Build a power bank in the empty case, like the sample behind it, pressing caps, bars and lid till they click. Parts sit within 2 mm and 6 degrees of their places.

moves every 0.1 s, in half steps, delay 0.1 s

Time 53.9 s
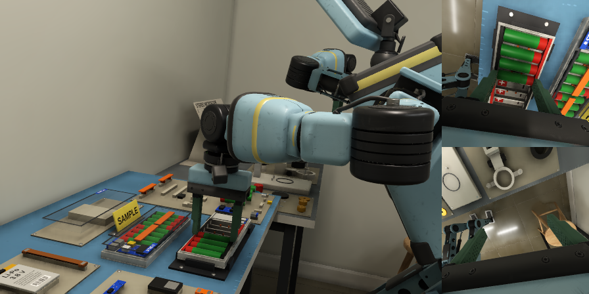C512 R618545662500600500538500593110e569504604 L507587435500600500403500524064e560526379

hold
L500500500500500500510
L500500500500500500507
hold
hold
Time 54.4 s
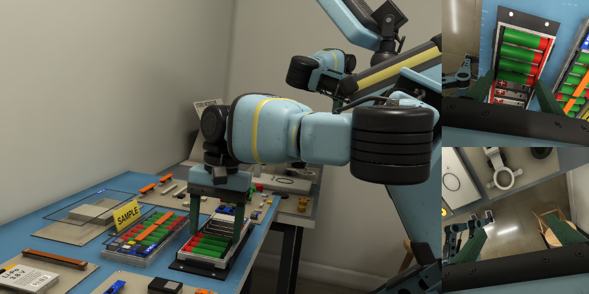C512 R618545662500600501538500593110e569504604 L507587435500600500403500525072e560526379

L500492500500502500500
L500478500500506500500
L501468511500524500500
L503468531500552500500
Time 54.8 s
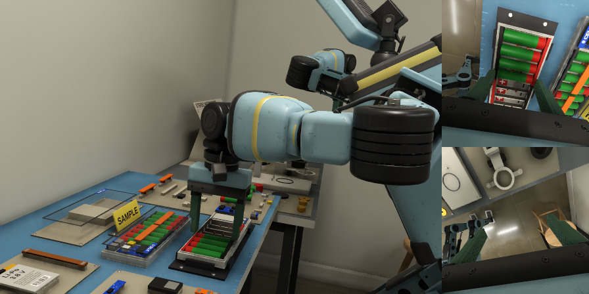C512 R618545662500600501538499593110e569504604 L507585434500600500404500527071e560526379

L507476549500574500504
L509488562500584500500
L511496568500588500500e453474528
Re502496499 L511498568500590500500e451468531
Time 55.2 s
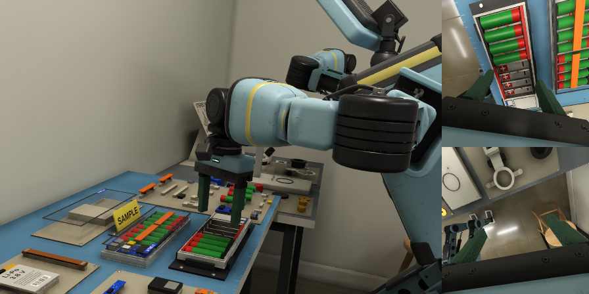C512 R618545662500600501538499593110e569504604 L509580444500600500429500570075e554523382

L512500569500590500500e449470539
L509500568500588500500e448474541
L509500568502588499500e449474547
L512500569502588499500
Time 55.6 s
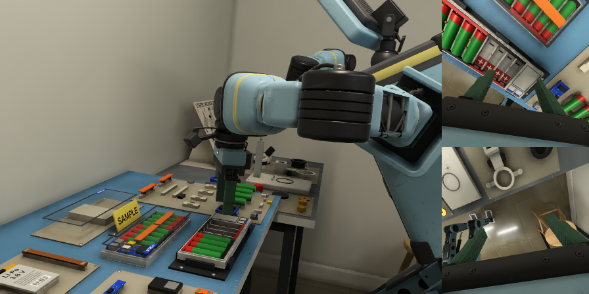C512 R618545662500600500538500593110e569504604 L511580460499600499489501599075e542517390

L512500569500588500500
L512500569500590500500
L511500568500590500500e456482558
L509500568502588499500e460478558
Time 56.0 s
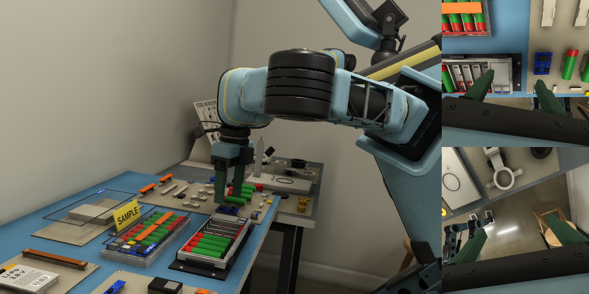C512 R618545662500600501538499593110e569504604 L513580475500600499555501584075e531512402

L508500567502586499500e464480561
L510500566500584500500
L510498559500578500500
L508500551500568500500
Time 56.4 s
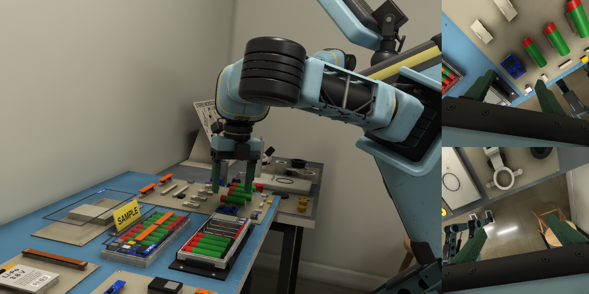C512 R618545662500600501538499593110e569504604 L515580490500600499595501532075e523508416

L507504543502558499500
L505508535502548499500e486498537
L503512525500536500500
L501514513501524502500
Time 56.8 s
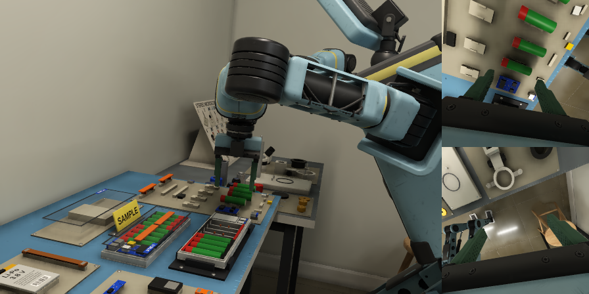C512 R618545662500600501538499593110e569504604 L516581500500600499599500487075e518508426

L502514504500512500500
L500510500
L500506500
hold
